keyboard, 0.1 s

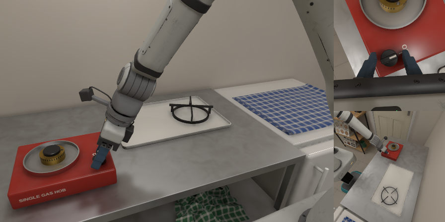R -160 389 482, -45 89 -3, -6 0 100, 50. Camera 464, 1 47 88, 100 -3 0

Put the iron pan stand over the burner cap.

> d1 r4
